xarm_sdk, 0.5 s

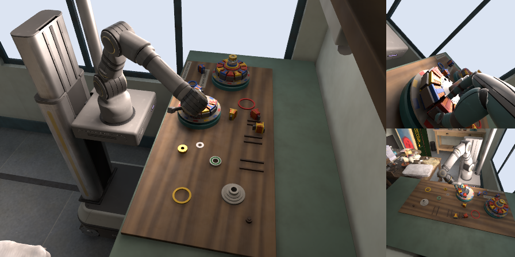R 410 -59 86, -1 25 -97, -4 97 25, 18, tips 13 18 105, 13 60 106, 6 38 52. Base. Camera 545 -849 765, -13 71 -69, 98 18 0
arm.set_servo_cartesian([409.6, -59.2, 86.0, 165.6, -0.3, -177.9])
arm.set_gripper_position(192)
arm.move_thumb(13.3, 18.0, 104.8)
arm.move_index(12.9, 60.0, 105.8)
arm.move_middle(5.6, 37.7, 52.3)
base.move(0.0, 0.0, 0.0)

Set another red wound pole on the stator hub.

arm.set_servo_cartesian([429.9, -48.9, 143.0, 169.8, -1.1, -179.9])
arm.set_gripper_position(262)
arm.move_thumb(13.3, 12.9, 104.7)
arm.move_index(12.9, 65.2, 105.7)
arm.move_middle(5.6, 36.7, 56.3)
base.move(0.0, 0.1, 0.0)
